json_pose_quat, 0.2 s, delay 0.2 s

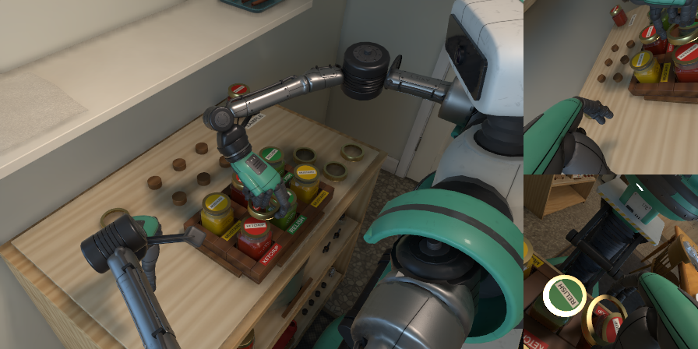R 407 70 152, -1 0 -100, -100 -7 1, 67, tips 15 7 124, 24 89 125, 6 89 125, -10 43 56, -22 41 51. L 464 339 189, 0 0 -100, -71 71 0, 90, tips 15 6 124, 24 -99 126, 6 -99 126, -10 -40 66, -22 -39 59. Base. Camera 76 574 812, 41 -60 -69, -81 -59 4
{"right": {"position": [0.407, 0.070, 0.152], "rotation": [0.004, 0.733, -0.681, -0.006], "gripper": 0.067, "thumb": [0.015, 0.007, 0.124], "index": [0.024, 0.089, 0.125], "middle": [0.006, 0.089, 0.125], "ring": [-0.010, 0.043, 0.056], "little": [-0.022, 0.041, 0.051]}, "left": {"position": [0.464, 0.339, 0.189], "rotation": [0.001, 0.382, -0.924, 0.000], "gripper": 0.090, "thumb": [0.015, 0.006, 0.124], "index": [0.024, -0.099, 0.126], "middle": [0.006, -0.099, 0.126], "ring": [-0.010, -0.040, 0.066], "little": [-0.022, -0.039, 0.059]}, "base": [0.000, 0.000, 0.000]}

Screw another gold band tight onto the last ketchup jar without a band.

{"right": {"position": [0.398, 0.111, 0.148], "rotation": [-0.001, 0.793, -0.609, -0.003], "gripper": 0.052, "thumb": [0.016, 0.034, 0.121], "index": [0.023, 0.074, 0.125], "middle": [0.006, 0.077, 0.124], "ring": [-0.010, 0.042, 0.056], "little": [-0.021, 0.041, 0.052]}, "left": {"position": [0.463, 0.339, 0.189], "gripper": 0.089, "thumb": [0.015, 0.005, 0.124], "ring": [-0.010, -0.040, 0.065], "little": [-0.021, -0.039, 0.059]}}
